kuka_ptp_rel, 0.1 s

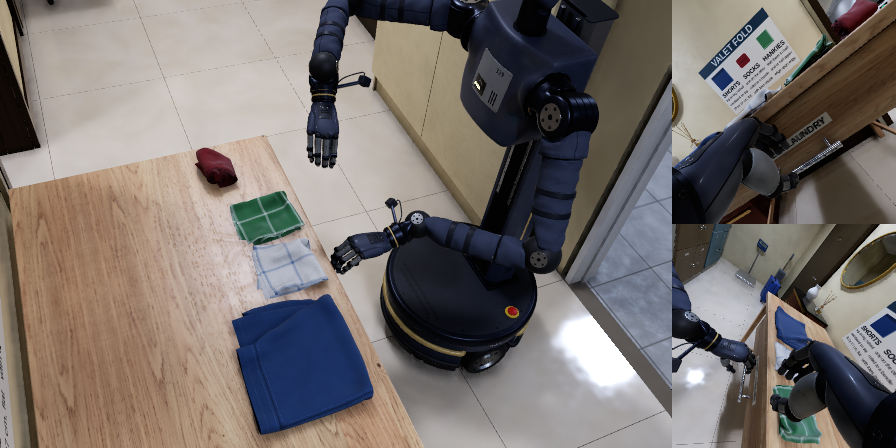R joints 86 39 -90 100 98 -40 -15, 540 -19 953, 7 20 -98, 33 92 21, 30, tips 15 24 124, 21 69 126, 4 70 125, -12 69 121, -28 72 109. L joints 12 30 -52 99 -41 -47 81, 546 129 711, 55 -2 -83, -83 3 -55, 36, tips 15 -21 125, 21 -72 125, 4 -72 125, -12 -73 121, -28 -75 109. Torso joints 653. Base. Camera 1052 1075 2046, -30 -60 -74, -92 38 6

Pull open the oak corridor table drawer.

R: GRIP(30.1)
L: PTP_REL {A1 -0.16, A2 -0.76, A3 0.23, A4 -1.19, A5 -1.58, A6 0.23, A7 1.18}
L: GRIP(35.7)
